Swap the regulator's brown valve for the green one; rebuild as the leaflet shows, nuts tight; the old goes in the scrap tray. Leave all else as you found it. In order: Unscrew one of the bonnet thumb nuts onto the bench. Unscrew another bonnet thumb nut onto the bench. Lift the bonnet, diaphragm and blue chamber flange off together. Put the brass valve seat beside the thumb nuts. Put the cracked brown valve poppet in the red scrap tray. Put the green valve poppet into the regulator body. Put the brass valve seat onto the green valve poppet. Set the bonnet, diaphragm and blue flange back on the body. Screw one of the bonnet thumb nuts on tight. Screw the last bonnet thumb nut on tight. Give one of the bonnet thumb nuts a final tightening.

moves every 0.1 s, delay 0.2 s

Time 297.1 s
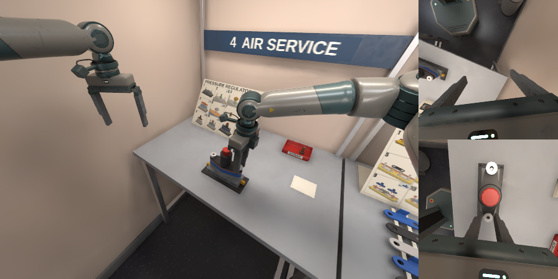C538 R530617355500600500557500582034e606531321 L424577373500600500400500507128e373509304

R501499499500427500500e501510502
R501499499500427500500
R501499499501427500500
R501499499501427500500
R501500499501427500500e499508502
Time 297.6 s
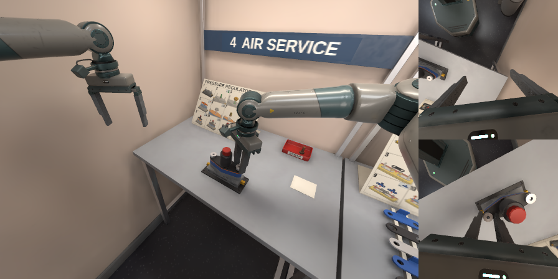C538 R530617355500600500455500590034e607536321 L424577373500600500400500507128e373509304

R501499499500427499500
R501499499500427499500
R500499499500427500500
R500499499500427500500
R501500499501427500500e501509501
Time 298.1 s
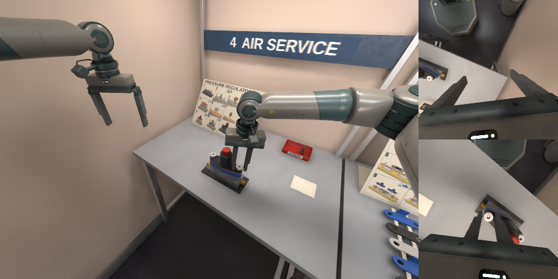C538 R530617355500600500400500504034e608539322 L424577373500600500400500507128e373509304

R501500499501456500500
R501499498500502500500
R500499498500543500466
R500499499500564500500e498493500
R501499499500571500500
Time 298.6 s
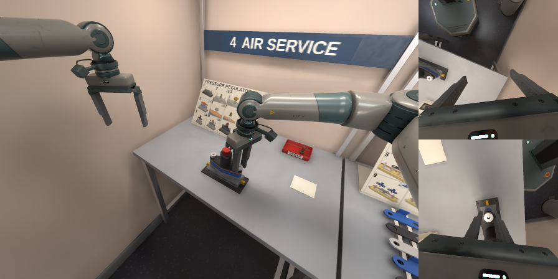C538 R530618355500600500414500448034e609542322 L424577373500600500400500507128e373509304

R501499499500572500500
R501499499500573500500e497492500
R501499499500573500500
R501499499500573500500
R501499499500573501500e496492500
